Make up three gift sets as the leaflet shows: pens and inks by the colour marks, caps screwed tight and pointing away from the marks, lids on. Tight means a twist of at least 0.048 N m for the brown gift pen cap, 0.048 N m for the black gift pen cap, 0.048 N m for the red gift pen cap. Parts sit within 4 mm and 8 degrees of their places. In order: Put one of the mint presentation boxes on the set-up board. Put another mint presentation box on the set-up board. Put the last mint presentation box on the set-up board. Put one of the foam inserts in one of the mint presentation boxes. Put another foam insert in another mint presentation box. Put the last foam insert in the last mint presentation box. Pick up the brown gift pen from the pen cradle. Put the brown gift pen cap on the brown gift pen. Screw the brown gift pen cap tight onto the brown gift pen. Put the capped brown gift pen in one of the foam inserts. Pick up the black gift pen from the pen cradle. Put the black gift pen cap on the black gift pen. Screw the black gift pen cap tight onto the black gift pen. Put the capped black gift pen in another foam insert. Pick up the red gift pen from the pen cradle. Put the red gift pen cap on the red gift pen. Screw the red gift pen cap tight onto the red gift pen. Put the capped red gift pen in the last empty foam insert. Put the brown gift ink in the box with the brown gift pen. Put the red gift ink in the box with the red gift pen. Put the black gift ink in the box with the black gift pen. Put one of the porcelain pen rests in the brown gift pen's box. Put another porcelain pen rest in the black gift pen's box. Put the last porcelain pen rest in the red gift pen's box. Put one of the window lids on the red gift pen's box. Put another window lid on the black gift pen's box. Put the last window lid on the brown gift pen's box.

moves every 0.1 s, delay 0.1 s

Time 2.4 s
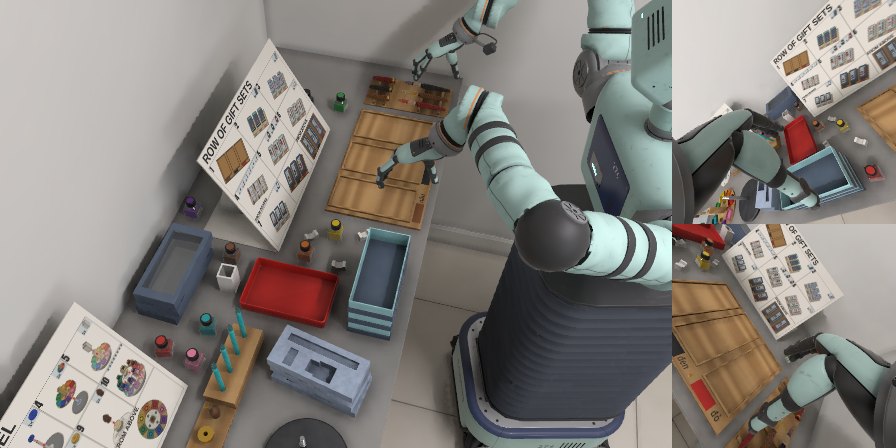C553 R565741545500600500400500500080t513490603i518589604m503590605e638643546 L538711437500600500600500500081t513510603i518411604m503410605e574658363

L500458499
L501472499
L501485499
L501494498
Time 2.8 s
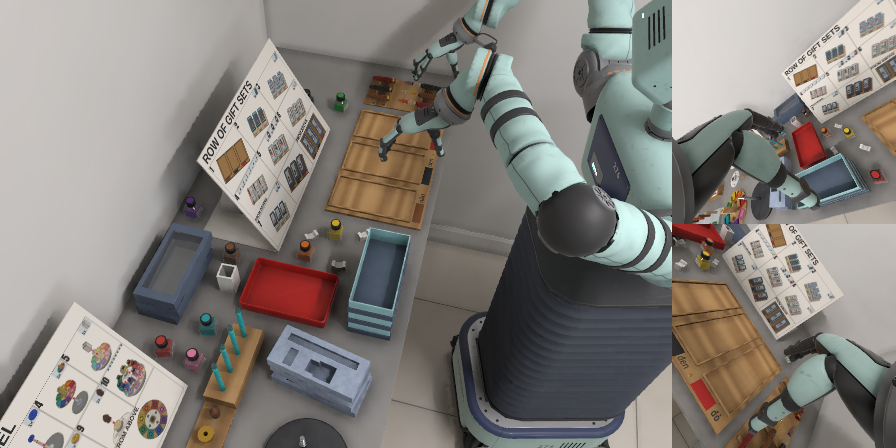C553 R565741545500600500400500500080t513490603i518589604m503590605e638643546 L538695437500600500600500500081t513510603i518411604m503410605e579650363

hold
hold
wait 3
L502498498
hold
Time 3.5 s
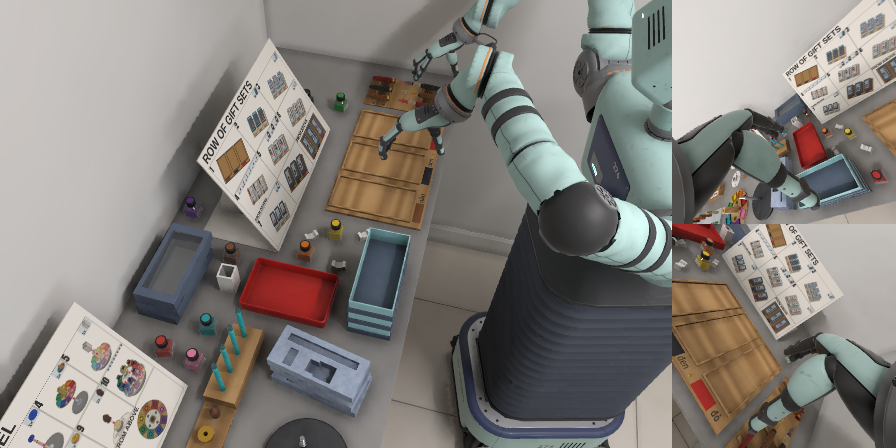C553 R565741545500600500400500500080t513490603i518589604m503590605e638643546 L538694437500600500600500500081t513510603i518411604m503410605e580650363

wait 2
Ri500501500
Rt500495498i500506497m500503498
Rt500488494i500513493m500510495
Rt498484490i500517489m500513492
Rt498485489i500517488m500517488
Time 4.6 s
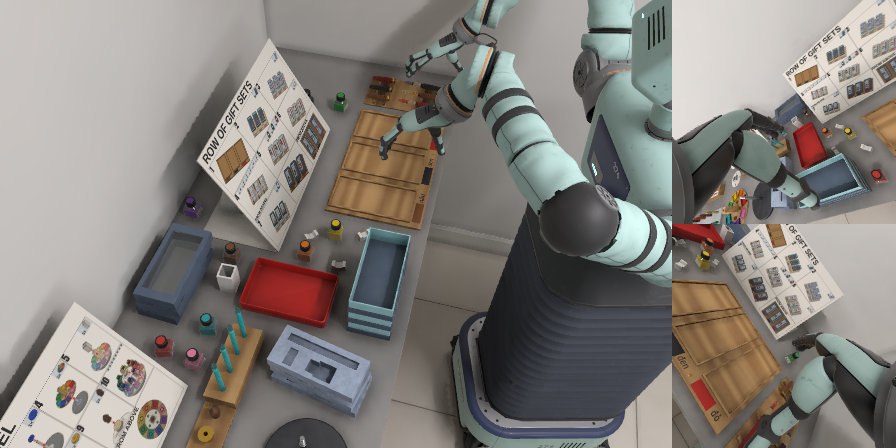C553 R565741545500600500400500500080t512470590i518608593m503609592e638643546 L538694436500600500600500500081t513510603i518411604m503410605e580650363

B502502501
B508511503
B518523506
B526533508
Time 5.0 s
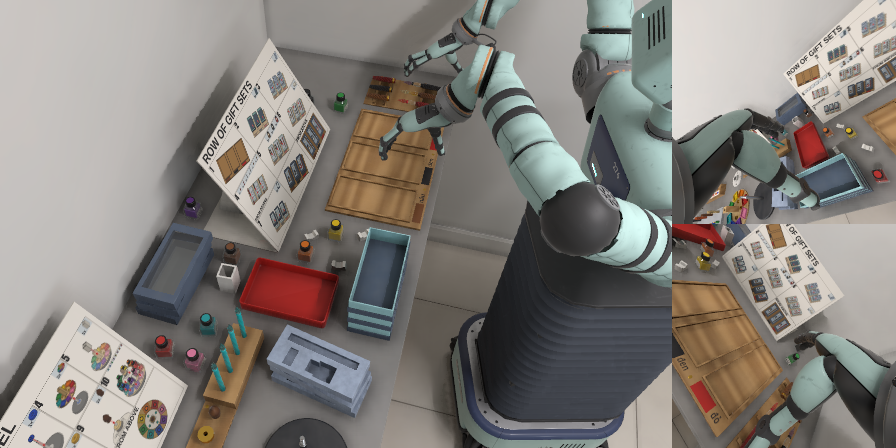C553 R564741544500600499400500499080t512469589i518610590m503610591e636643544 L537694435500600499600500500081t513510603i518411604m503410605e578650361

B529538510
B528536510
B523529508
B514518505
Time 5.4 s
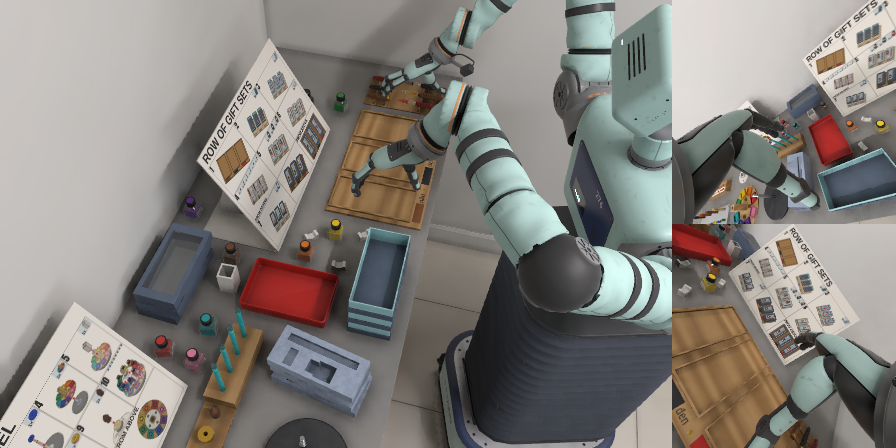C553 R546741521501600501400501496080t512469589i518610590m503610591e618643525 L522695411501600501600499504081t513510603i518411604m503410605e567650340

hold
hold
hold
hold
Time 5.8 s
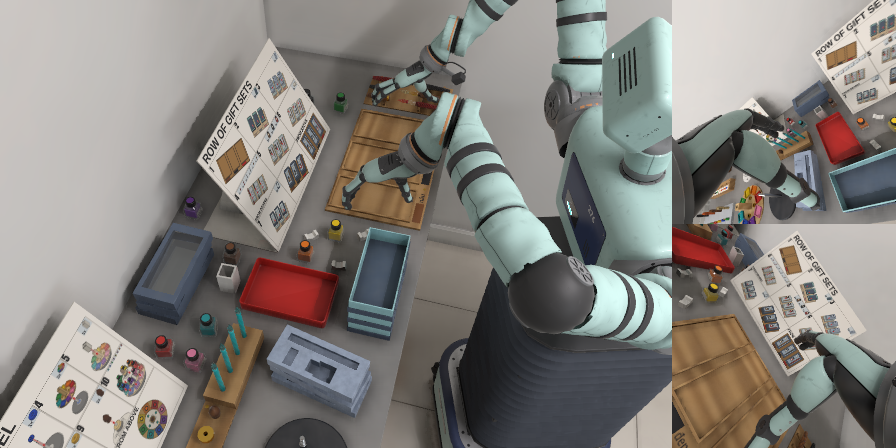C553 R545741520500600500400500496080t512469589i518610590m503610591e617643523 L523694410500600499600500504081t513510603i518411604m503410605e567649338

hold
hold
hold
hold
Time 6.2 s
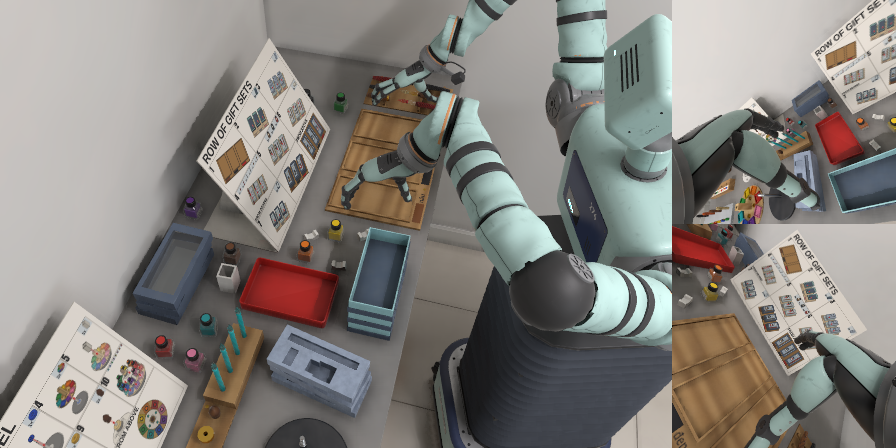C553 R544741519500600500400500496080t512469589i518610590m503610591e617643523 L521695409501600500600499504081t513510603i518411604m503410605e566650338

hold
hold
R499499491t500504504i500494504m500495504
R498499484500501500500
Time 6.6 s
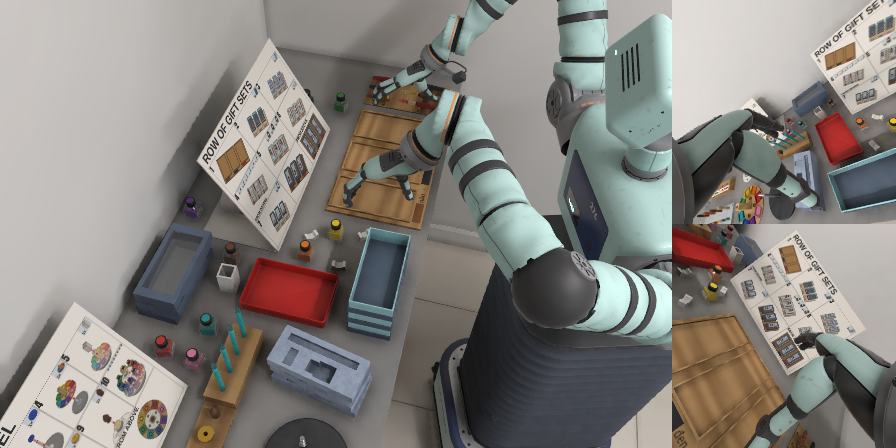C553 R545741520500600500400500496080t512469589i518610590m503610591e617643523 L522694410500600500600500504081t513510603i518411604m503410605e566650338

R499499488i500495504m500496504e507514516
Rt500503502i500497503m500496504e508515516
Ri500497503m500496504e508514515
R502499495500501500500t500505504i500496504m500495504e506516516
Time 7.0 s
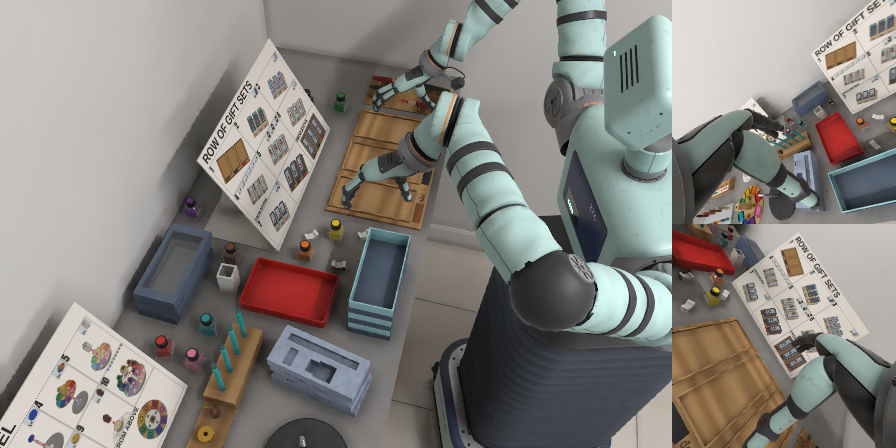C553 R544741516500600500400500497080t512473593i518604595m503605596e621649530 L521694410500600500600500504081t513510603i518411604m503410605e566650338

R498501476500502500500t500502502i500495504m500495504e498523520
R494503457501503500500t500503502m500496502
R492504447501504500500t500502501
R492504447500505501500t500503502
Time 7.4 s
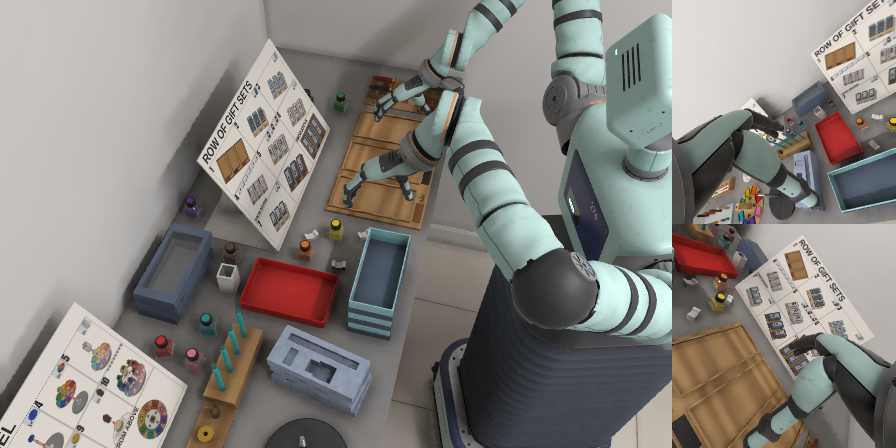C553 R542742506501600500400501499080t512477596i518600599m503600600e619658537 L522694410500600500600500504081t513510603i518411604m503410605e566650338

R494503453500505501500i500498500
R495503458500503500500t500504502i500495502m500498501e451616510
R494504457500503500500t500501501i501500500m500501500e443619483
R493504450501504500500i500501499m500501500e436583464
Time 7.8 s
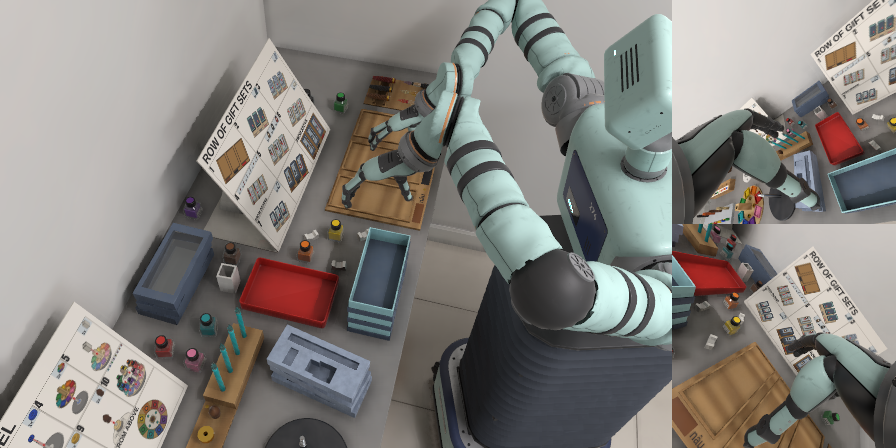C553 R539744485500600499400500506080t512480598i518597599m503598600e601698548 L521694410500600500600500504081t513510603i518411604m503410605e566650338

R492503444502504501500i500502499e433537455
R492504442502504501500e438513453
R493504444501504500500e445504450
R493504445500505500500e452498448
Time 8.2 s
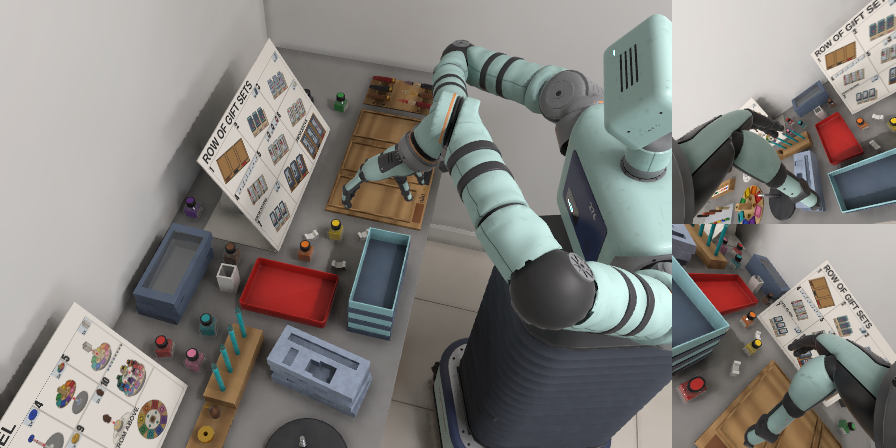C553 R534747462500600500401500513080t512480599i518598599m503599600e573721530 L521694410500600500600500504081t513510603i518411604m503410605e566650338

R493504446499505500500e458490448
R493503445499504500500e463478448
R493504447499504500500e470476448
R493503449499505500500
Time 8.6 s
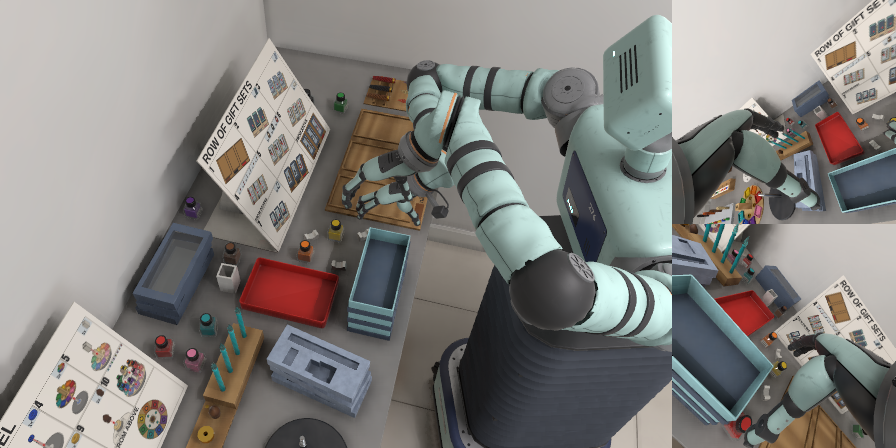C553 R530749438500600501402500520080t512480599i518598599m503599600e553715507 L521694410500600500600500504081t513510603i518411604m503410605e566650338

R495503457499504500500e485488456
R497502470499503500500e492490470
R498500484
hold
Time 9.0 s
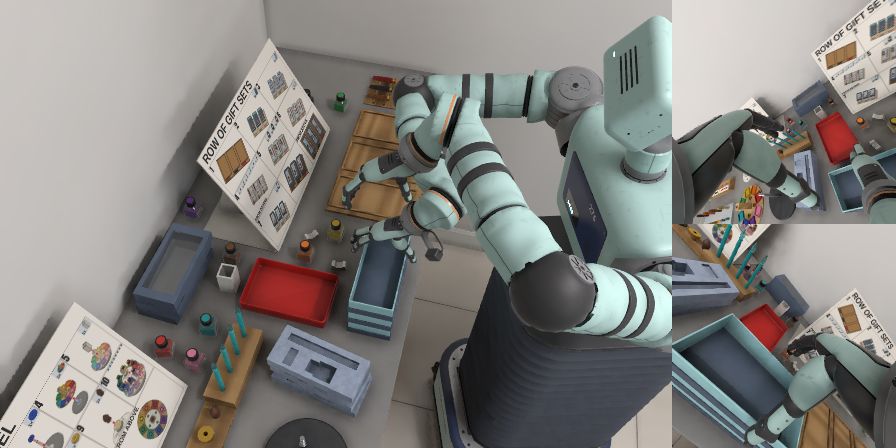C553 R527751419500600501403500525080t512480599i518598599m503599600e545707487 L521694409500600500600500504081t513510603i518411604m503410605e566650338

R501499500
hold
hold
hold
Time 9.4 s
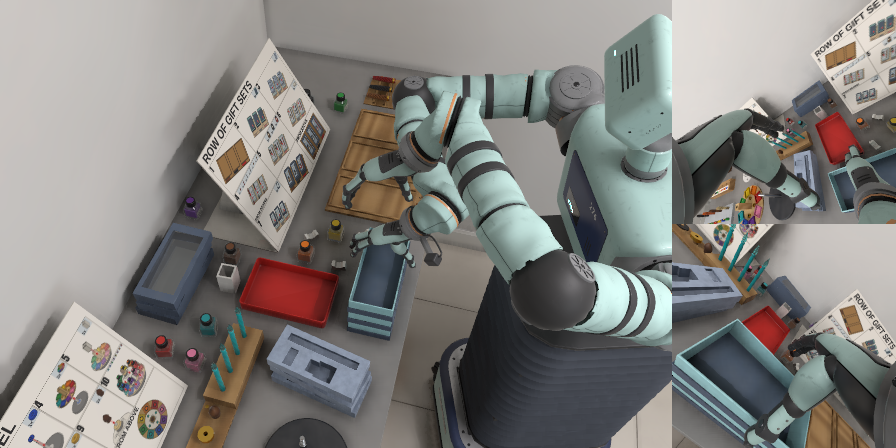C553 R527751418500600500403500526080t512480599i518598599m503599600e545707486 L521694409500600500600500504081t513510603i518411604m503410605e566650338

hold
R502497500
hold
hold
hold
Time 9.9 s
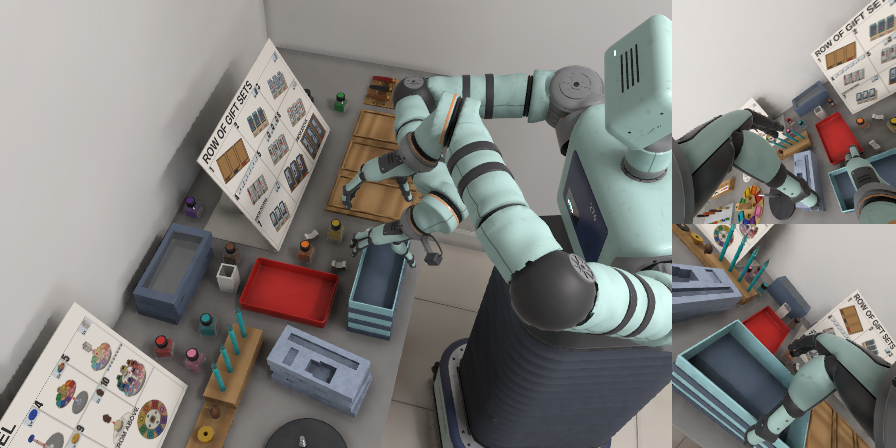C553 R527751418500600500403500526080t512480599i518598599m503599600e545707486 L522694409500600500600500504081t513510603i518411604m503410605e566650338

R501501500
R501505500500500501500
R501510499
R501513499
R501513500
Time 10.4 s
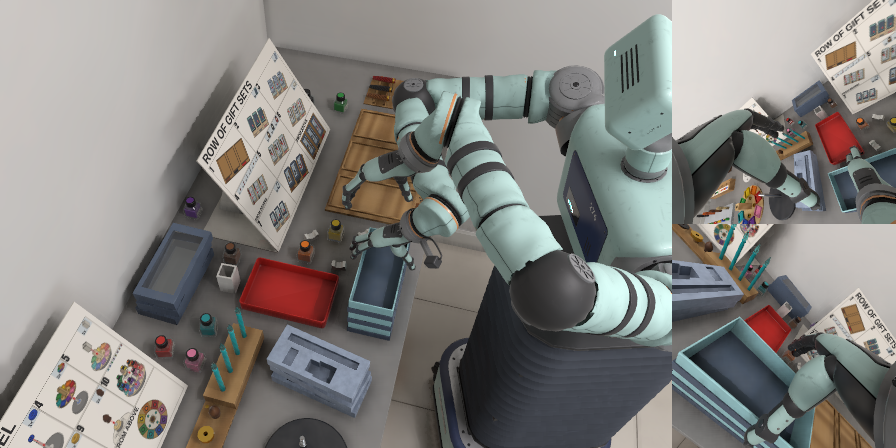C553 R527754418500600500403500526080t512480599i518598599m503599600e545709486 L522694409500600500600500504081t513510603i518411604m503410605e566650338

R501511500
R501507500
R501504500
hold
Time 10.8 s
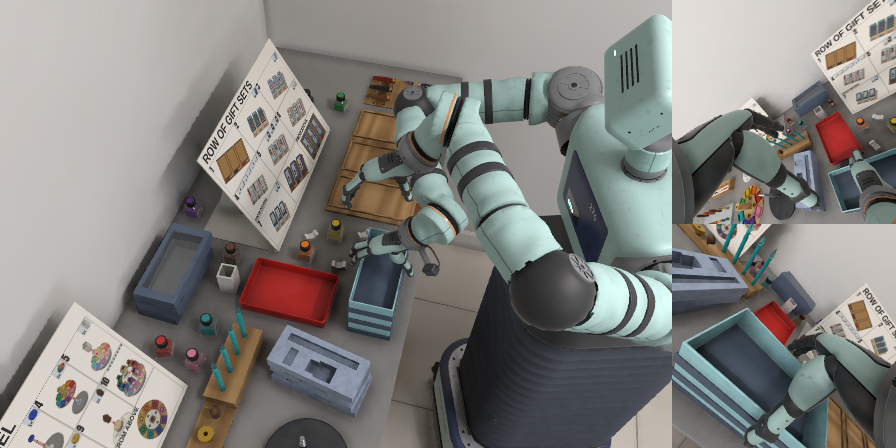C553 R527759417500600500403500526080t512480599i518598599m503599600e546713486 L521694409500600500600500504081t513510603i518411604m503410605e566650338

hold
Rt500504502i500498502m500497502
Rt500509505i500492505m500491505
Rt500512505i500488506m500487505
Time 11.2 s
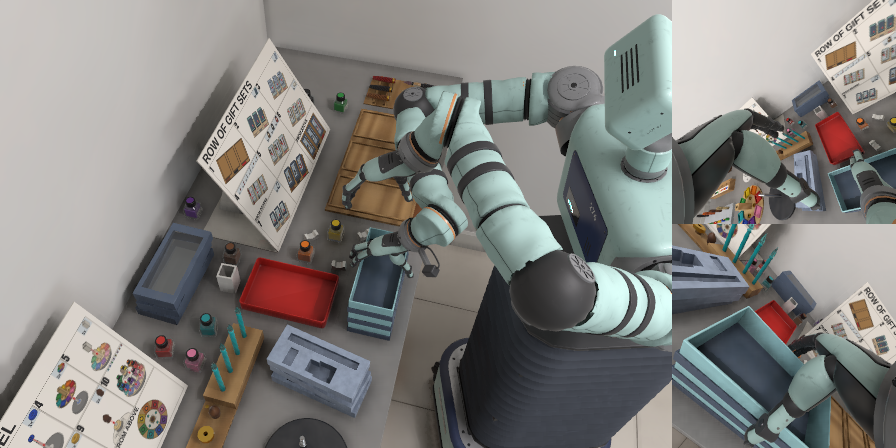C553 R527760417500600500403500526080t512484601i518596601m503596602e546714486 L522694409500600500600500504081t513510603i518411604m503410605e566650338

Rt500507503m500488503
Rt500501500i500498500m500495501
Rt500502501i500498501m500499501
Rt500509502i500496501m500499500
Rt500513504i500493503m500496501
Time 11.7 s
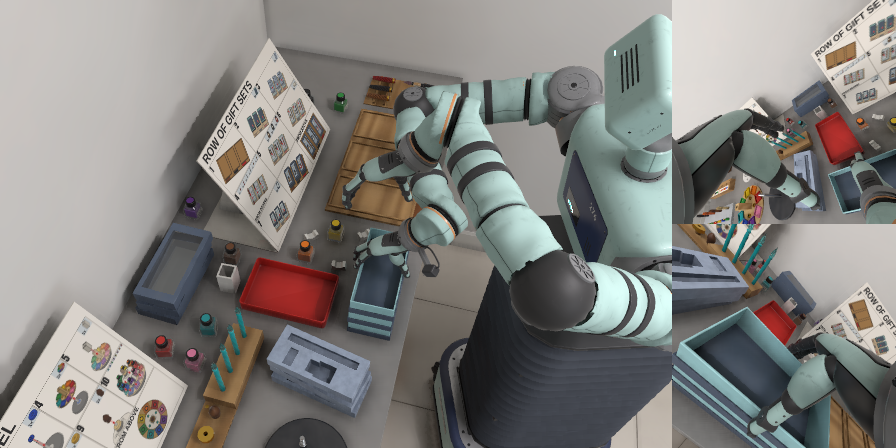C553 R527760417499600500403499526080t512488603i518591603m503588605e546714486 L522694409500600500600500504081t513510603i518411604m503410605e566650338

Rt501514504i500491503
Rm500495501
hold
hold
R501497502500499500500
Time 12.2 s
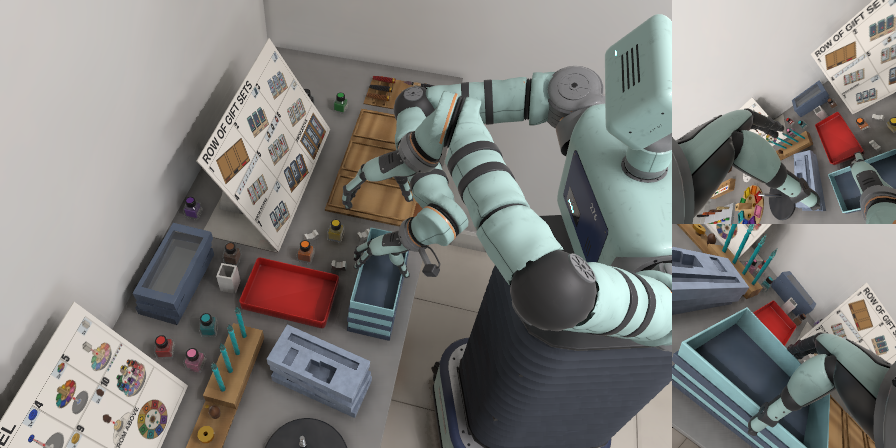C553 R527760417499600500403499526080t512489603i518590604m503588606e546714486 L522694409500600500600500504081t513510603i518411604m503410605e566650338

R502493506500498500500
R503489518500494500500e505503523
R505486531500489500500
R507488544500485500500
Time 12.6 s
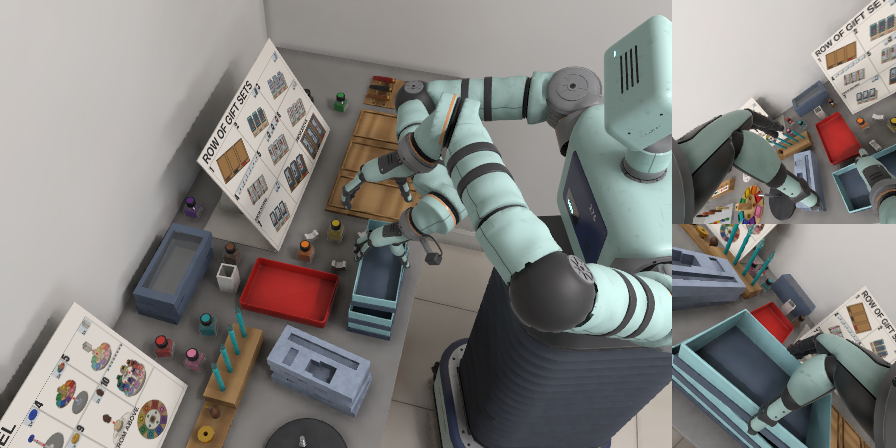C553 R527757423500600500402500519080t513489603i518590604m503588606e547714491 L521694409500600500600500504081t513510603i518411604m503410605e566650338

R508491553500482500500
R508495557500481500500
R507498558501481500500
R507500557501480500500
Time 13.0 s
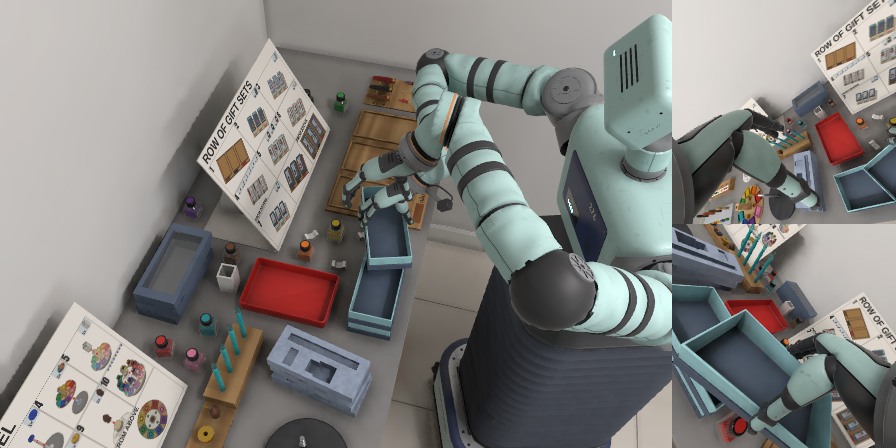C553 R531754450500600499401499488080t513489603i518590604m503588606e566714526 L522694410500600500600500504081t513510603i518411604m503410605e566650338

R508501556501480499500
R508503556500480499500
R508504556500480500500
R508505556500480500500
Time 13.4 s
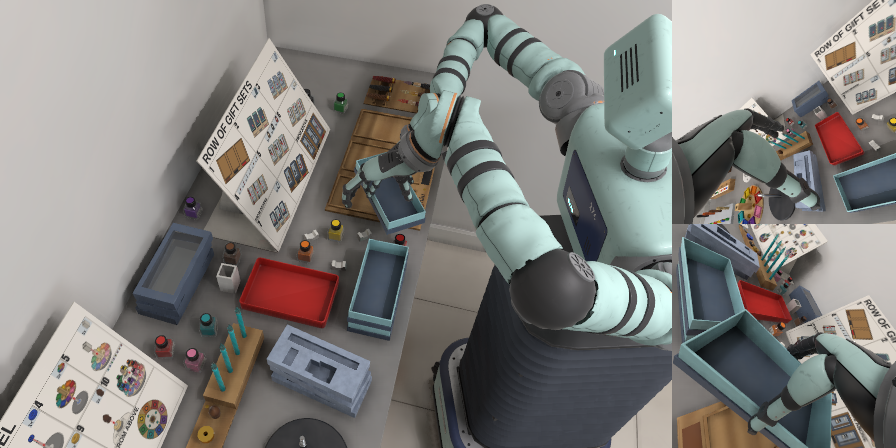C553 R534755472500600500408500461080t513489603i518590604m503588606e588704543 L522694410500600500600500504081t513510603i518411604m503410605e566650338

R507506555500480499500
R506507553500482499500t499513503i499492502
R505507551500483500500
R505508550500483501500
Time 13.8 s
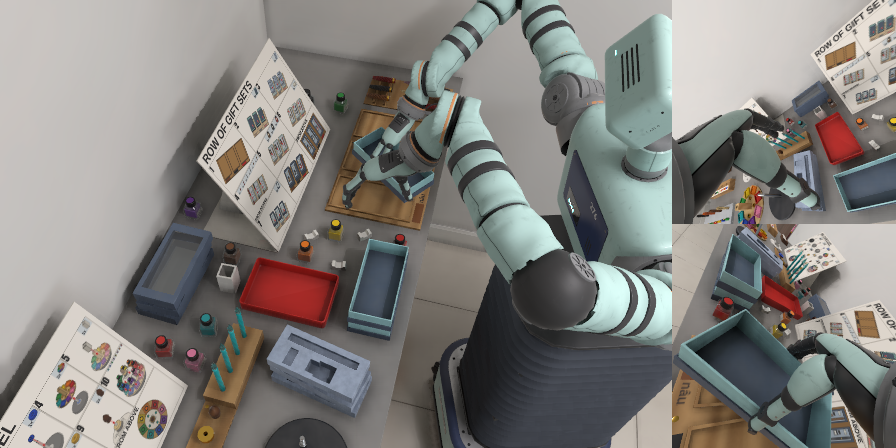C553 R538759498501600500425501434080t512490603i518589604m503588606e609681547 L522694410500600500600500504081t513510603i518411604m503410605e566650338

R506509550500483500500
R507510551500482500500
R507512551500481501500
R507512544500483500500e498520505
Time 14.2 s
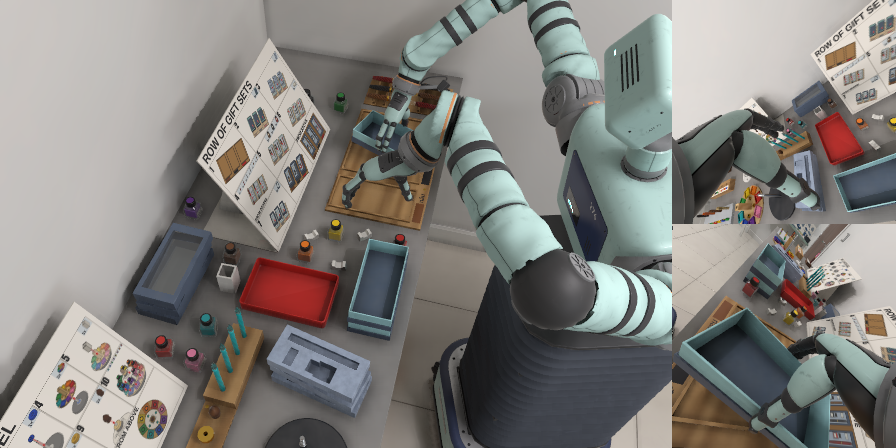C553 R540765522500600500445500416080t512490603i518589604m503588606e611680547 L522694410500600500600500504081t513510603i518411604m503410605e566650338

R506509532500487500500e501525506
R505507524501491500500e502523505
R505507520501493500500e501521504
R505508521501492500500e500525504
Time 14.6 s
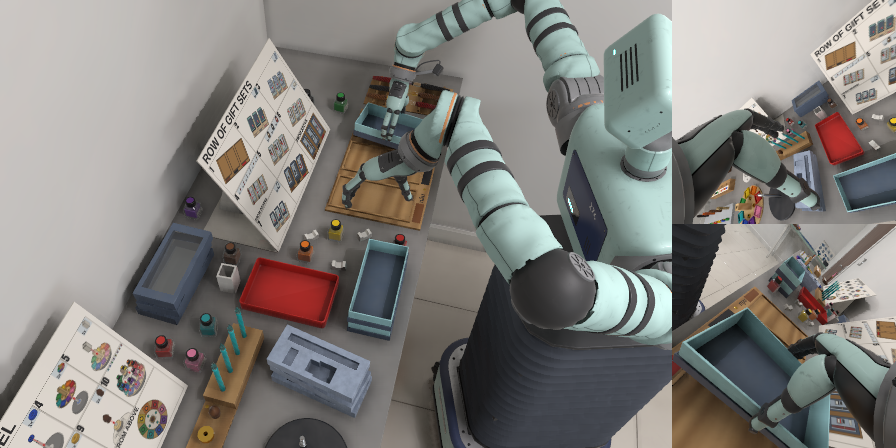C553 R542769534500600499459499409080t512490603i518589604m503588606e611689549 L522694410500600500600500504081t513510603i518411604m503410605e566650338

R504511526501490500500e500531503
R504512527500490500500e497535502 Le498503501
R504509520500493500500e496528501
R503505511501496500500e497518500
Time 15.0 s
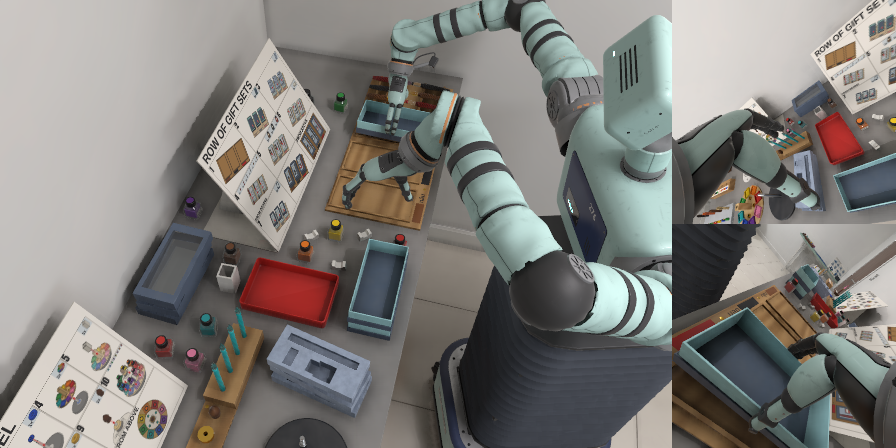C553 R543774544500600499471499404080t512490603i518589604m503588606e611699550 L521694410500600500600500504081t513510603i518411604m503410605e566650338

R502501503
hold
hold
hold
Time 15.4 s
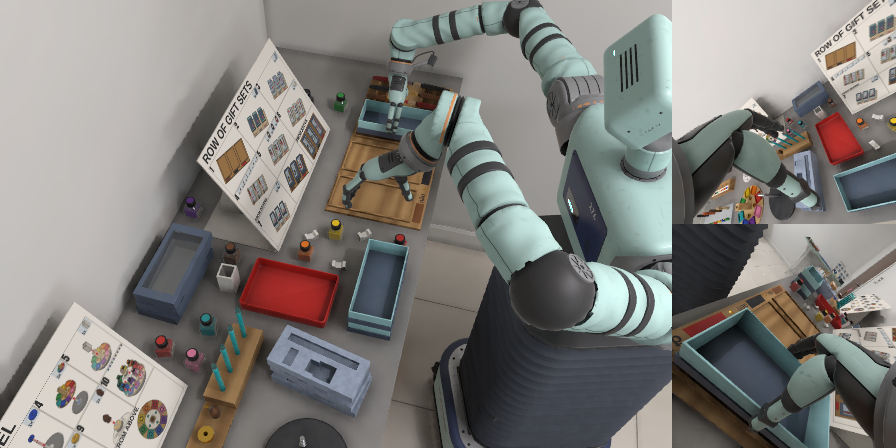C553 R544775546500600500473500404080t512490603i518589604m503588606e611703550 L522694410500600500600500504081t513510603i518411604m503410605e566650338

hold
hold
hold
R501497498
hold
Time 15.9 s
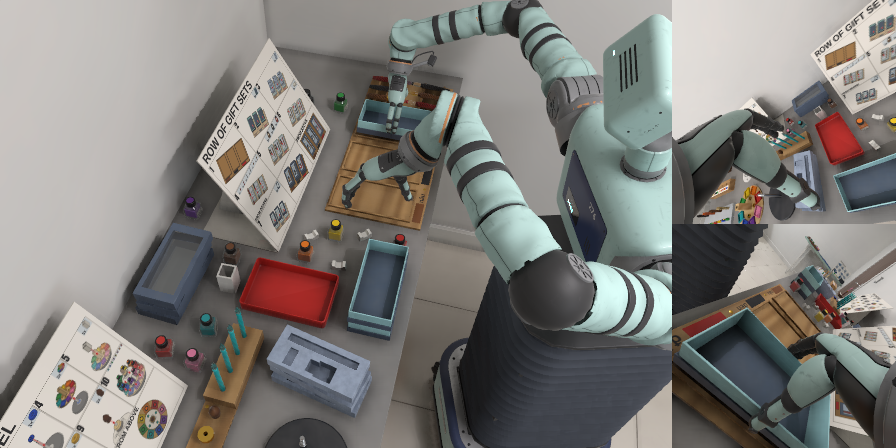C553 R543775546500600500473500404080t512490603i518589604m503588606e611703550 L521694410500600500600500504081t513510603i518411604m503410605e566650338

hold
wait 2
R501499499
R501500499500500499500e500509499
R500501500e499513499
